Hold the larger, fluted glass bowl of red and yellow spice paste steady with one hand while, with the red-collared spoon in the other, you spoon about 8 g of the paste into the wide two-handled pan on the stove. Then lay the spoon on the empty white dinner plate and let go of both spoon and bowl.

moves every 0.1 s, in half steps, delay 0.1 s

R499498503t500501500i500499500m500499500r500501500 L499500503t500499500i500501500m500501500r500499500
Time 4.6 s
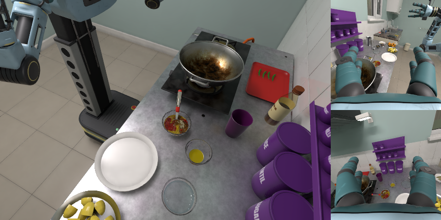C552 R456527349594507466466520408112t519434631i519566631m481566631r481434631e392598362 L517562456486507401402488513112t519566631i519434631m481434631r481566631e489613550

R500504500503500501500t500512500i500488500m500488500r500512500 L498500501501500502500t500488500i500512500m500512500r500488500
R505512496505502502500 L497502497501498504500t500488500i500512500m500512500r500488500
R512526487512504504500t500511499i500489499m500489499r500511499 L495506493503496507500t500489500i500511500m500511500r500489500
R522540479518506508500t500511499i500490499m500490499r500510499 L491512488502494512500t500489500i500511500m500511500r500489500
R531558473528508511500t500512500i500489500m500489500r500511500 L489518483505490518500t500489500i500511500m500511500r500489500
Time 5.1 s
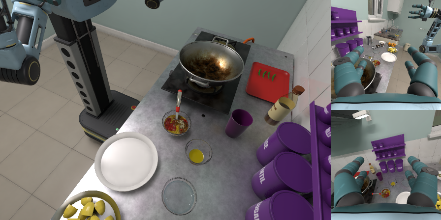C552 R458530347593510466464523409090t519448631i519553631m481553631r481447631e392599362 L517563455487508401402485512090t519553631i519446631m481446631r481554631e489613550

R538576471534510515500t500513500i500488500m500488500r500512500 L487524477507488523500t500489500i500511500m500511500r500489500
R544592475539512517500t500513500i500488500m500488500r500512500 L485528471508484527500t500489500i500511500m500511500r500489500
R547604482541512519500t500512500i500488500m500488500r500512500 L482530470509484529500t500489500i500511500m500511500r500489500
R547610495543512518500t500512500i500488500m500488500r500512500 L480534469509482531500t500489500i500511500m500511500r500489500
R544614505543512518500t500505500i500488500m500488500r500512500e500528522 L480534469510482533500t500488500i500512500m500512500r500488500
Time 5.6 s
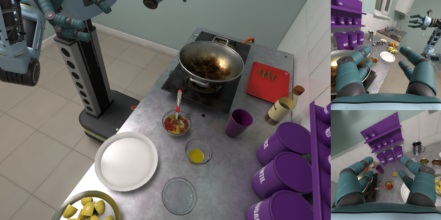C552 R467548342589529464455540420053t519467631i519536631m481536631r481464631e390602365 L515568449495511401405468501057t519535631i519462632m481462632r481538632e487614551

R544616515541512519500t500505500i500495500m500495500r500505500e502528523 L480536469510482533500t500493500i500512500m500512500r500488500
R543618524541512519500t500504500i500495500m500495500r500505500 L480538471510484533500t500494500i500505500m500505500r500495500
R542616533541512519500t500502499i500497499m500497499r500503499 L480538471510484533500t500496499i500506499m500506499r500494499
R542614542543512518500t500505499i500491498m500491498r500509498 L480540471510482533500t500496499i500505499m500505499r500495499
R539612552543512518500t500502499i500497499m500497499r500503499 L480540469510482533500t500493498i500511497m500511497r500489497
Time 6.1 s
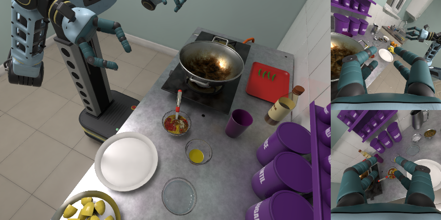C552 R476572346581550469443554439037t519474631i519527631m481527631r481473631e390608370 L512576443504518402416447487033t519524631i519474631m481474631r481526631e485615550

R537610559544512520500t500505500i500493499m500493499r500507499e515524522 L482542468510482533500t500498499i500503499m500503499r500497499
R537606563542512520500t500498501i500502501m500502501r500498501 L482542468510482533500t500502501i500499501m500499501r500501501
R538602567541512519500i500502501m500502501r500498501 L480544469512482532500
R541598568541512519500 L475544469512482532500t500502501
R544592567543510518500t500499500 L473544469510482533500i500499500m500499500r500501500
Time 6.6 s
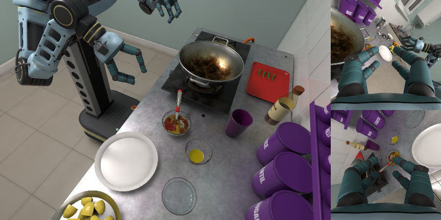C552 R484595358570568480430561462033t519475631i519524631m481524631r481476631e393613374 L508585436511527404433431473029t519523631i519477631m481477631r481523631e482619545

R550588564543510518500e550522524 L470544473509482531500
R555584565543510518500e546514515 L467546476510484533500
R559580565543512518500e547506510 L463544482509484531500
R561576565541512519500e552506512 L460540485509484531500
R558568562539512517500 L460536490510484526500
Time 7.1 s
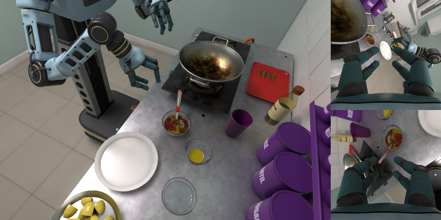C552 R495614371559580497420559487034t519475631i519525631m481525631r481475631e401616378 L502595430515536408454420461030t519523631i519477631m481477631r481523631e477624537

R552560557535510514500 L463530493509488524500
R543546546528508511500 L469524497507490519500
R532532535522506507500 L477516500505494513500
R519518523 L485510501503496507500
R509508514
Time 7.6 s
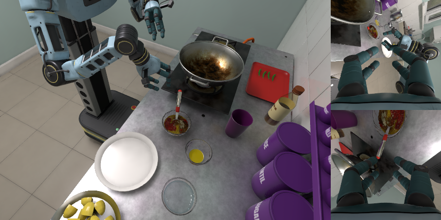C552 R504624381552585512414552504034t519475631i519525631m481525631r481475631e410618382 L496601429517543411469417454030t519523631i519477631m481477631r481523631e470627533

R503502507503500501500
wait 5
L497498503
R496498501
L497498503
hold
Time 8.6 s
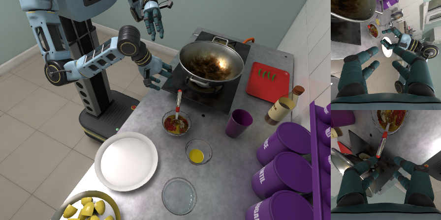C552 R505625382551585513414551505034t519475631i519525631m481525631r481475631e412618383 L496601429517543411470417454030t519523631i519477631m481477631r481523631e470627533

hold
R501500502
R507506502
R517516504498502501500
R532530505498504501500
R546544508496506501500
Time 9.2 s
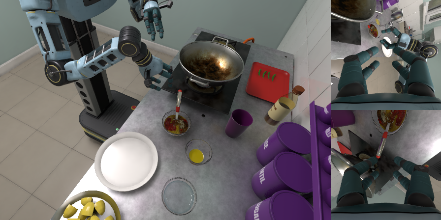C552 R506626382551585513414551505034t519475631i519525631m481525631r481475631e412618383 L495601429517543411470417454030t519523631i519477631m481477631r481523631e470627533

R557554508496508501500
R562562511497508503500e542502525
R559566508e538502526
R552564506498504501500
R536562505497504499500
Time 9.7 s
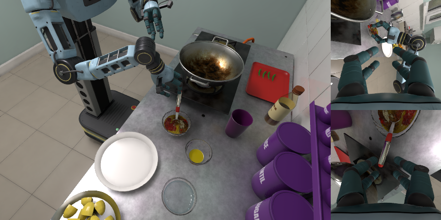C552 R517637384549586509413549508034t519475631i519525631m481525631r481475631e419618387 L496601429517543411470417454030t519523631i519477631m481477631r481523631e470627533

R523558504
R500548506497502499500e489506500
R478534509496502501500e472504487
R452520510494502502500e453506484
R435510510494502502500
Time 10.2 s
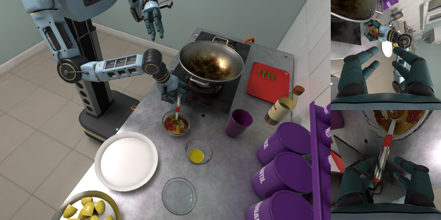C552 R521649385549587507413549509034t519475631i519525631m481525631r481475631e419619388 L496601429517543411470417454030t519523631i519477631m481477631r481523631e470627533

R425504505494502502500
R421502496494502502500
R423500482494502502500
R425502473494500500500
R429502460492498497500
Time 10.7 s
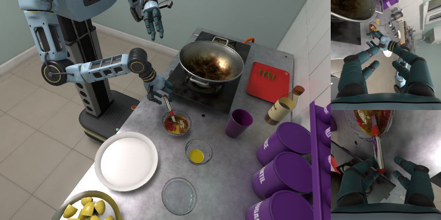C552 R507650384548587503413548508034t519475631i519525631m481525631r481475631e406620385 L495601429517543411470417454030t519523631i519477631m481477631r481523631e469627533

R435502452492496495500
R443502445490496495500e433486482
R451502437489496493500e442484483 L498500501
R461502431489496493500e451482484 L497504497501498502500
R470504426488496492500e459482483 L496508491502494506500
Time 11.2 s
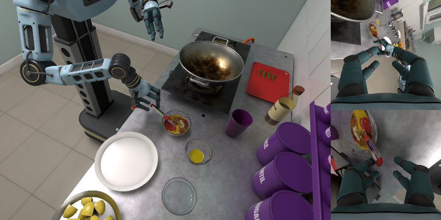C552 R494650374551586498414551504034t519475631i519525631m481525631r481475631e391618381 L495601429517543411470417454030t519523631i519477631m481477631r481523631e470627533

R482504424488498492500 L495520476504488509500
R492502424488500492500 L493530460504484516500e472510455
R501502429490500491500 L490538446505480519500e497502458
R508502437490500491500 L485540437505478519500e600462488
R515502443490502491500 L484544435506478521500e703398506
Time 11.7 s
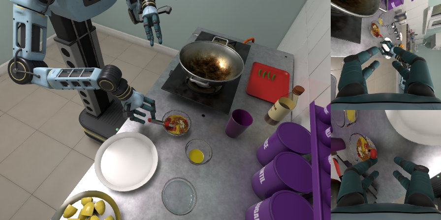C552 R491651358556582493418557498034t519475631i519525631m481525631r481475631e386615378 L495605423520546414480416450030t519523631i519477631m481477631r481523631e467628527

R523502447489502489500 L494554438507476523500e742342494
R530502448489502489500 L507562444509472524500e700330465
R533500451489502487500 L514568441510470526500e627362435
R532498456488504485500 L513572433510470526500e560414415
R524494467485504482500 L511574423510472526500e515460409
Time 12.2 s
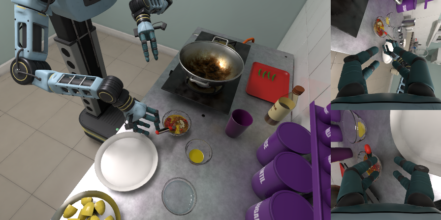C552 R496652346562577488422562495034t519475631i519525631m481525631r481475631e389614377 L493616408527554420503416445030t519523631i519477631m481477631r481523631e503605522

R513490482481506477500 L512576419509474524500e484490408
R497486499476506471500e470524539 L514576418509474524500e467506412
R486484509472506466500e455530557 L515574422507476523500
R482484513469506465500 L519570426506478521500
R483484513469506463500 L524564433505482518500
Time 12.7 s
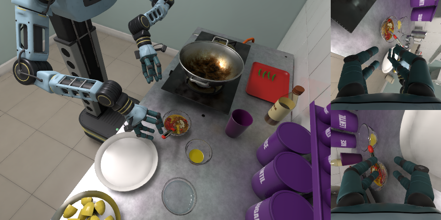C552 R499650342573564476433573489034t519475631i519525631m481525631r481475631e386617381 L496632392531563429528423443030t519523631i519477631m481477631r481523631e501601504

R490484508469506463500 L532556443503484514500e474484437
R498484501468506461500e492532574 L538548454e484478446
R505486496469506463500e508534572 L542538463502492506500
R511486494469506465500e520530563 L540530470
R511488494473506469500e522522547 L534522476501496504500
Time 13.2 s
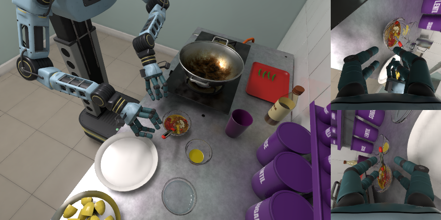C552 R498647342585536462453584474034t519475631i519525631m481525631r481475631e381623395 L502644380532568434540427444030t519523631i519477631m481477631r481523631e496599492

R509490495480504475500e520514531 L526516484
R505492496487504483500e515508518 L515510490
hold
hold
R499498503
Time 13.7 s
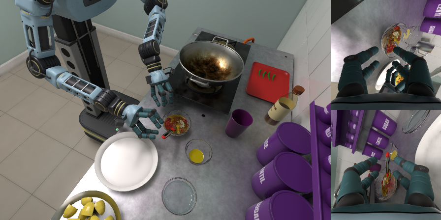C552 R500645340588517456465587464034t519475631i519525631m481525631r481475631e384626401 L507648376532569435542428444030t519523631i519477631m481477631r481523631e493598487

hold
hold
hold
hold
hold
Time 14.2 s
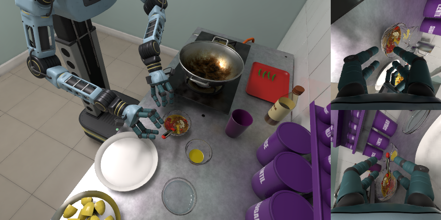C552 R500645340588517456466587464034t519475631i519525631m481525631r481475631e384626402 L508648376532569435542428444030t519523631i519477631m481477631r481523631e493598487

R501498504
hold
hold
hold
R503500501499502498500 L500502500
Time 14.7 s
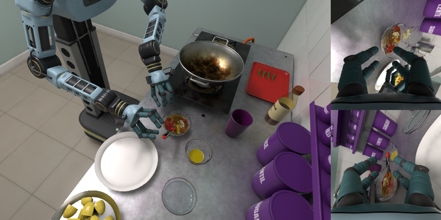C552 R500645341588517456466587464034t519475631i519525631m481525631r481475631e385626402 L508648376532569435542428444030t519523631i519477631m481477631r481523631e493598487

R506502500499502496500 L501506497e499492492
R515506499495506493500 L505512492e495488482
R520508497494508489500 L510518486e489486476
R526510495492512486500 L512522481e479488472
R528512494492514484500 L513526478497500499500e470492466
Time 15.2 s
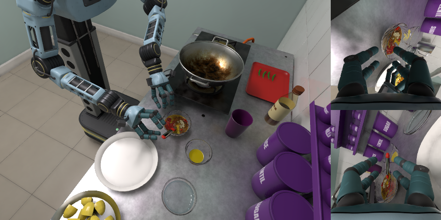C552 R502646340588513453468587463034t519475631i519525631m481525631r481475631e388628404 L509650374532569435542428445030t519523631i519477631m481477631r481523631e493596485

R527510492492512484500 L513526478
R525508493494510485500e544504505 L512524481
R519506495496508491500e533502496 L510520486
R513504495498506494500e524500495 L505514490
hold
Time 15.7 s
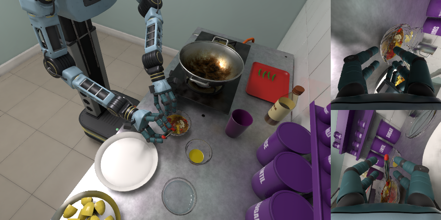C552 R507648338584502446474589462034t519475631i519525631m481525631r481475631e397629407 L511655369532568434542428445030t519523631i519477631m481477631r481523631e487595479

hold
hold
hold
hold
hold
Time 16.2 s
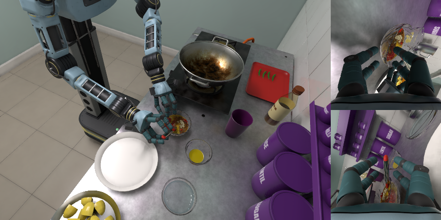C552 R508648337584500445474589462034t519475631i519525631m481525631r481475631e399629406 L512656368532568434542428445030t519523631i519477631m481477631r481523631e485595477

Rt500505500i500495500m500495500r500505500 Lt500495500i500505500m500505500r500495500
hold
Rt500505500i500495500m500495500 Lt500495500i500505500m500505500r500495500
Rt500505500i500495500m500495500r500505500 Lt500495500i500505500m500505500r500495500
Rt500505500i500495500m500495500r500505500 Lt500495500i500505500m500505500r500495500
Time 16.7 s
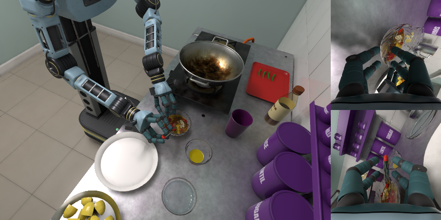C552 R508648337584501445474589462025t519480631i519521631m481520631r481479631e399629406 L512656368532568434542428445021t519518631i519481631m481481631r481519631e485595477

Rt500505500i500495500m500495500 Lt500495500i500505500m500505500r500495500
Rt500505500i500495500m500495500r500505500 Lt500495500i500505500m500505500r500495500
Rt500505500i500495500m500495500r500505500 Lt500495500i500505500m500505500r500495500
Rt500505500i500495500m500495500r500505500 Lt500495500i500505500m500505500r500495500
Rt500501500i500495500m500501500r500505500 Lt500495500i500501500m500505500r500501500
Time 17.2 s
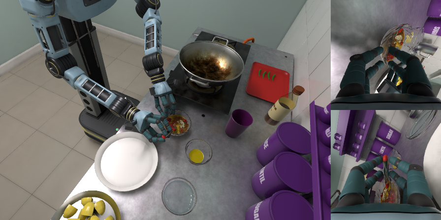C552 R508648337584501445474589462010t519487631i519514631m481514631r481486631e399629406 L512656368532568434542428445007t519511631i519488631m481488631r481513631e485595477

Rt500499500i500498500m500500499r500505500 Lt500495500m500505500
Ri500500499r500502500 Lt500499499i500502499m500501500r500498499
Rt500505498i500494498m500492498r500504498 Lt500496498i500508497m500505498r500490497
Rt500509497i500488495m500487496r500510495 Lt500492496i500513495m500511495r500486495
Rt500511496i500484493m500483494r500514493 Lt500491496i500514494m500512494r500486495
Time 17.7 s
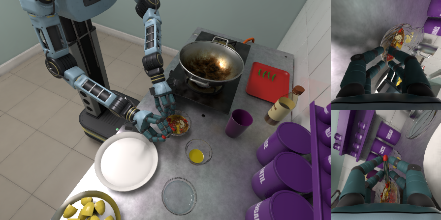C552 R508648337584501445474589462008t519488631i519512631m481514631r481489631e399629406 L512656368532568434542428445003t519508631i519489631m481492631r481512631e485595477

Lt500491496i500514494m500513494r500486494
Lt500490495i500515493m500513493r500485493
hold
Rm500485493
Lr500486494
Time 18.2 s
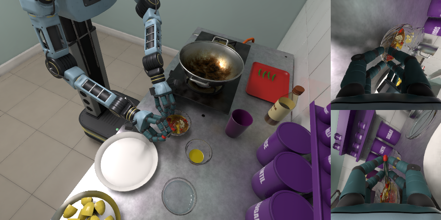C552 R508648337584501445474589462005t519489631i519511631m481512631r481490631e399629406 L512656368532568435542428445000t518507631i519490631m481493631r481511631e485595477

hold
hold
hold
L500496504
hold
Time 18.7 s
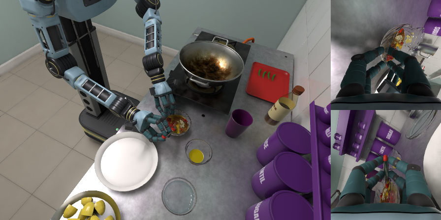C552 R508648337584501445474589462005t519489631i519510631m481512631r481490631e399629406 L512656368532569435542428445000t518507631i519490631m481493630r481511631e485595477

hold
hold
R498494501498500501500t500512495i500483491m500482491r500516492
R497492499494500502500t500517491i500474485m500473485r500524486
R495488498491498504500t500518491i500473484m500472484r500526485
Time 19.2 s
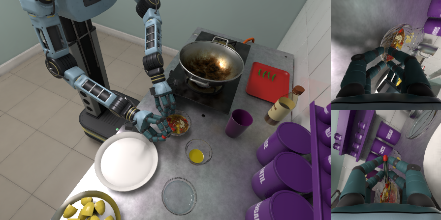C552 R508648337584501445474589461005t519489631i519510631m481512631r481490631e399629406 L512656368532569435542428445000t518507631i519490631m481493630r481510631e485595477

R492484495488498507500
R491478493484496508500i500473484
R490476491483496511500
R490476491483496511500e481494473
R491480493484496508500
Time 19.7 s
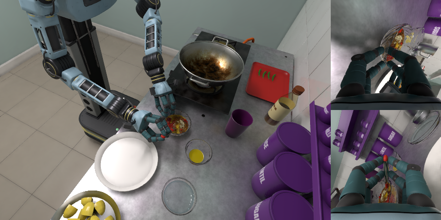C552 R507645335585500447471583453004t519490630i519510631m481512631r481491630e397628404 L512656368532569435542428445000t518507631i519490631m481493630r481510631e485595477

R494482496486496508500
R495488498
R500504504505498496500
R504522511520500486500
R509532518531500480500
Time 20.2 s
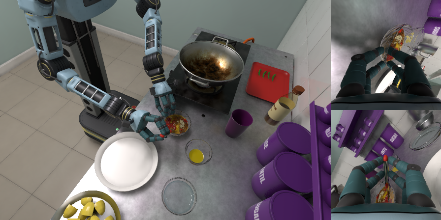C552 R506643334586500449468578447004t519490630i519510631m481512631r481491630e394627401 L512656368532569435542428445000t518507631i519490631m481493630r481510631e485595477

R509532518535500478500
R506528515540500476500
R501520508546500474500
R499508503545498472500
R493498494544498475500
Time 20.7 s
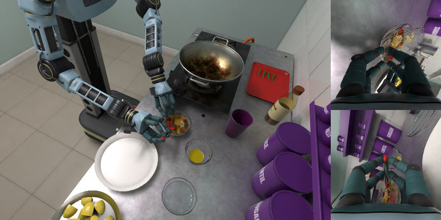C552 R508649337586499448482593469004t519490630i519510631m481512631r481491630e395627399 L512656368532569435542428445000t518507631i519490631m481493630r481510631e485595477

R486490480545500472500
R477484468547500472500
R478474470535500478500
R483466479
R490470491
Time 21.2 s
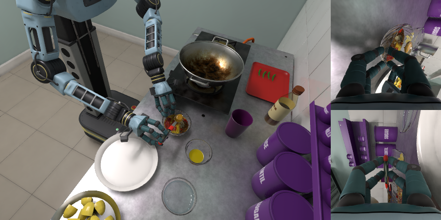C552 R505647332586499449500600499004t519490630i519510631m481512631r481491630e392625393 L512656368532569435542428445000t518507631i519490631m481493630r481510631e485595477

hold
hold
R499494503m500472483
hold
hold
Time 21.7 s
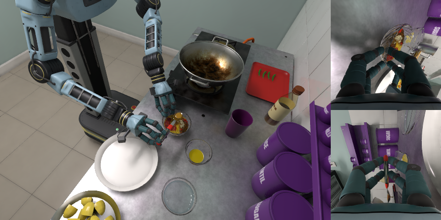C552 R504644331586500449502600503004t519490630i519510631m481512631r481491630e390624393 L512656368532569435542428445000t518507631i519490631m481493630r481510631e485595477

R499496503502500499500
hold
hold
R499498503
Li500514494r500486493
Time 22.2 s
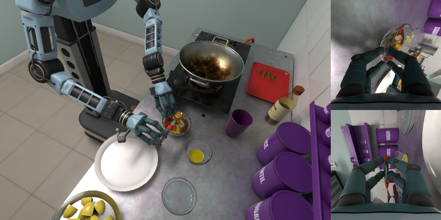C552 R504644331586500449502600503004t519490630i519510631m481512631r481491630e391625393 L512656368532569435542428445000t518507631i519490631m481493630r481510631e485595477

hold
hold
hold
hold
hold
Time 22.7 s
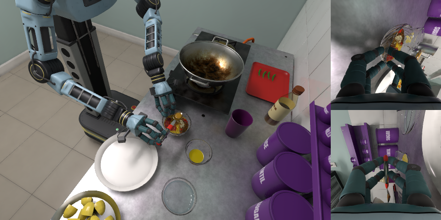C552 R504644331586500449502600503004t519490630i519510631m481512631r481491630e390625393 L512656368532569435542428445000t518507631i519490631m481492630r481510631e485595477

hold
hold
hold
hold
hold
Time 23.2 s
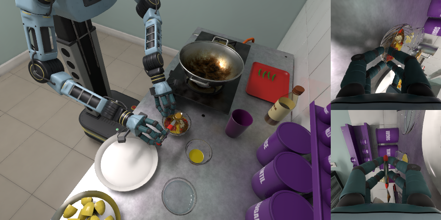C552 R504644331586500449502600503004t519490630i519510631m481512631r481491630e390625393 L512656368532569435542428445000t518507631i519490631m481492630r481510631e485595477

hold
hold
Rt500517492m500471483r500525486
hold
hold
